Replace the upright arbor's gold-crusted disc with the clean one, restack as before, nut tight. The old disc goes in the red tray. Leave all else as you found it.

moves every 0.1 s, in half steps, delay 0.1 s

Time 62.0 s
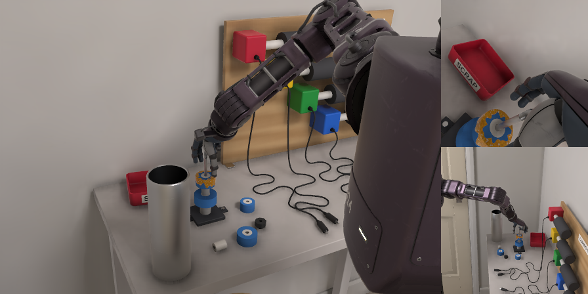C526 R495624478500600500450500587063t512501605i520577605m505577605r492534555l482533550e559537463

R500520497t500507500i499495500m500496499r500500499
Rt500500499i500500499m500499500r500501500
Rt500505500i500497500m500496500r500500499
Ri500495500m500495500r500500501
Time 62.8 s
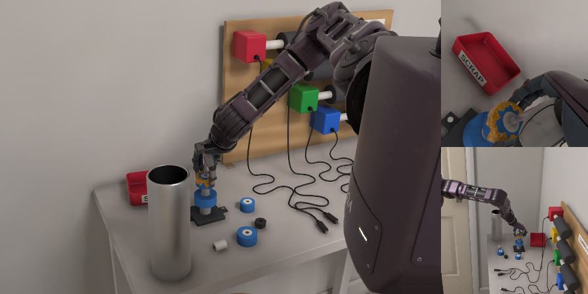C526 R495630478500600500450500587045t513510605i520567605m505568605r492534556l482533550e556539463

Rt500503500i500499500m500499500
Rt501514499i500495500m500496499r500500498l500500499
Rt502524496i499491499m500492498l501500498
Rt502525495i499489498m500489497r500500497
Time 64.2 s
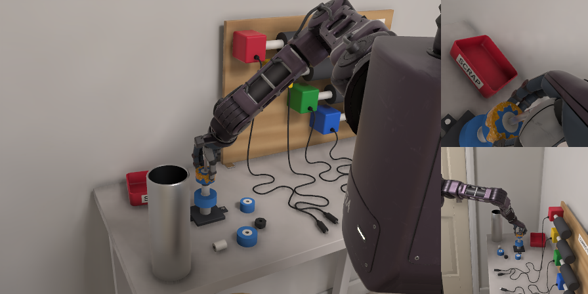C526 R495625478500600500450500587040t512512605i521565605m505565605r492533549l482534544e559536463

R499406496
R499408496
R499412499
R487432506500502500500
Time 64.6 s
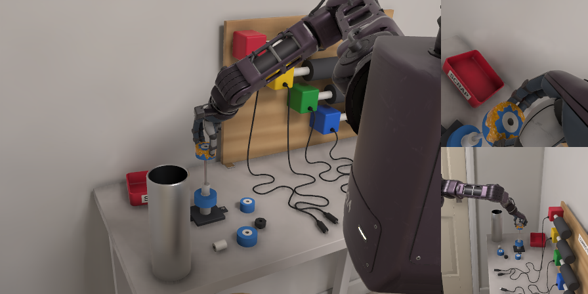C526 R495608478500600501450500587040t512512605i521565605m505565605r492534548l482535543e566529461

R466474522499506499500t503525494r500501499l500501499
R442528541499508499500
R429562550500510500500
R423578552500510500500
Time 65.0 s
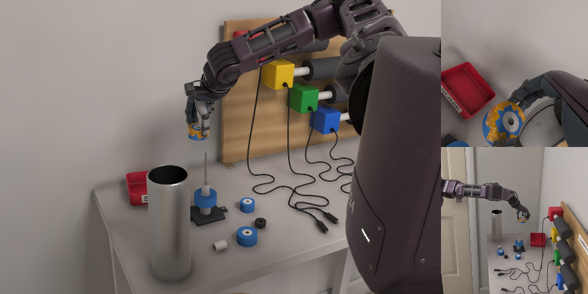C526 R488603484500600500454500589040t513512605i521565605m505565605r492535547l482535543e559534462

R423578549501510501500
R425576548503510500500
R425578551503510500500
R429580550501510501500e398576470
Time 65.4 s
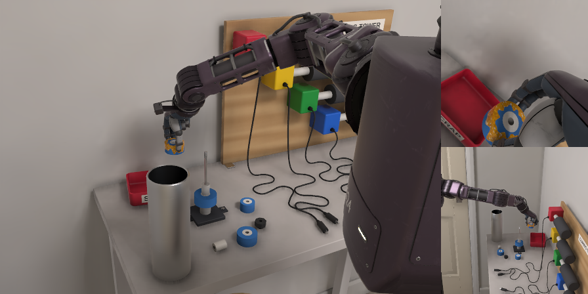C526 R472618495500600500460501592040t513512605i521565605m505565605r492535547l482536542e541550461

R438584545501508501500
R453574531503506500500
R475564514503504500500
R493542504
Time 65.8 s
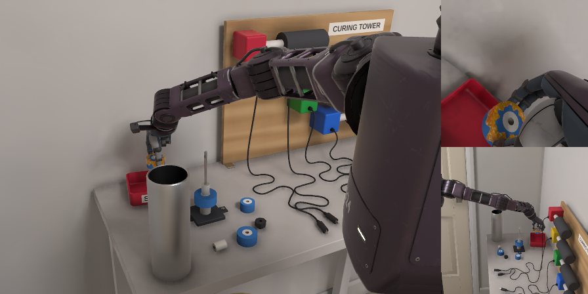C526 R461634503500600499465501594040t513512605i521565605m505565605r492535547l482536542e524563453

R501520499
hold
hold
hold
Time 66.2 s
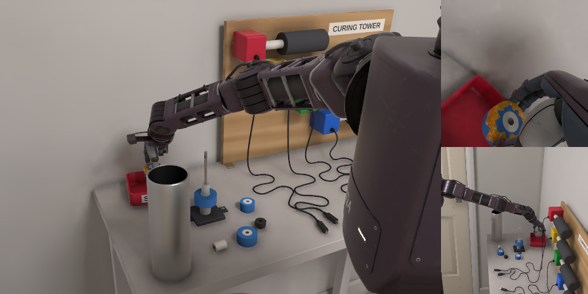C526 R460638503500600500465500594040t513512605i521565605m505565605r492535547l482536542e522565451

hold
hold
R503498497
hold
R503498497
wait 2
R503516495
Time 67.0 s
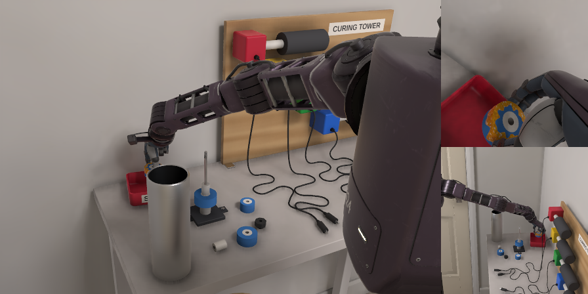C526 R460638503500600500465500594040t513512605i521565605m505565605r492535547l482536542e523565451

R503538495
R500552494
R499552496
R500542497
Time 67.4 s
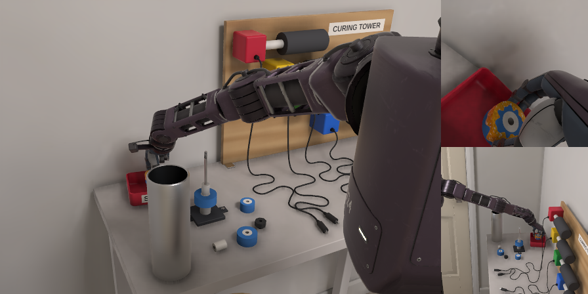C526 R460645503500600500465500594040t513512605i521565605m505565605r492535547l482536542e519569448

R503528495e449532443
R503512495
R504502496
hold
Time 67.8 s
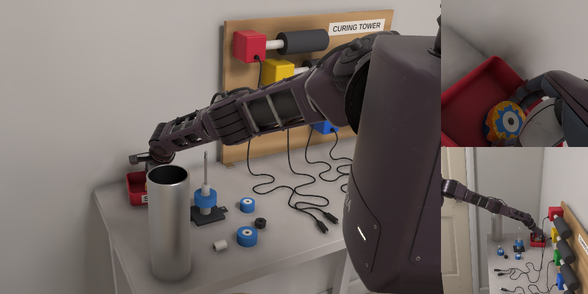C526 R460651503500600500465500594040t513512605i521565605m505564605r492535547l482536542e510576438

hold
hold
Rt501513498i499493499m500494498e505500506
R502498496t500501500i500500501m500499500
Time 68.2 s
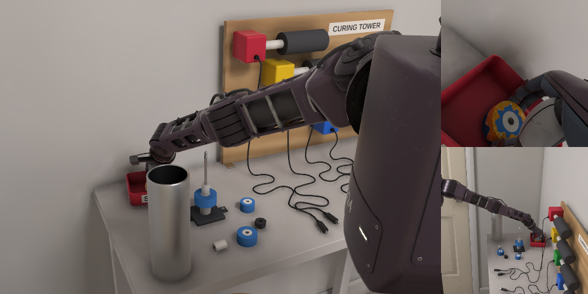C526 R460651503500600500465500594040t513512605i521565605m505564605r492535547l482536542e510576437

Rt500498500i500502500m500502500
R503498497t500496500i500504500m500504500
Rt500495500i500506500m500507500r500500501l500499501
R500494497t500498500i500503500m500503500r500498502
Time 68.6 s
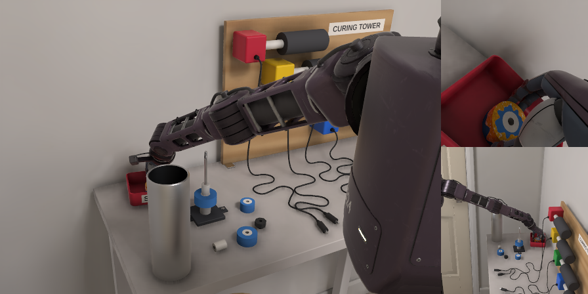C526 R460652503500600500465500594047t513509605i521568605m505568605r492535547l482536542e511575439

R500474497t500496500i499504500m500505500r500499505l500498504
R502452496t500498500l500499503
R510426496r500500503l501499505
R510408494r500500502
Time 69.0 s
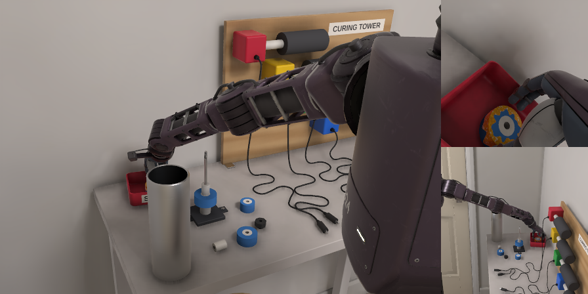C526 R460647503500600500465500594055t513505605i520572606m505573605r492534551l481534546e516571445

R513400488500498500500l501499503
R515402481500496500500r500500502
R524406476500496500500l500500501
R533408471500494500500t500497500i500504500m500503500r500500502
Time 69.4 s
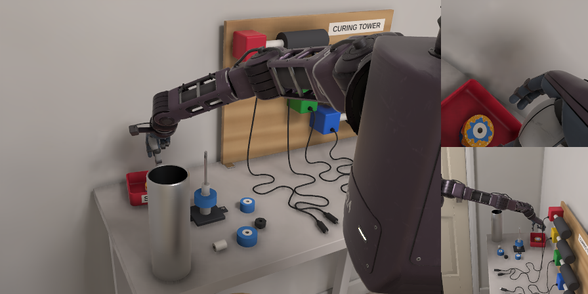C526 R463627501500600501464499593056t513505605i520573606m505574605r492534554l482533550e532554458

R546416462500490500500
R558424451499488499500
R572440439497486500500
R582452430497484500500
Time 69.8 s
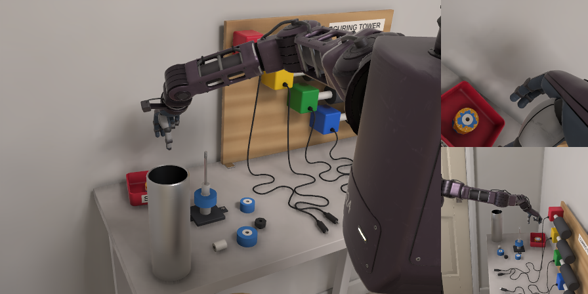C526 R471612494500600501459499591062t513502605i520577606m505576605r492534555l482533550e544545462

R588470424499482499500
R591482422499482499500
R592496420499482499500
R591508422499482499500
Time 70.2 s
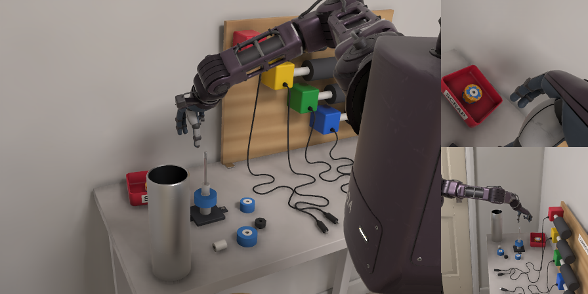C526 R490605478499600501447498585062t513502605i520577606m505576605r492534555l482533550e566530461

R589524423499482499500
R588538424497482497500
R579556432497484497500
R569574442499486499500
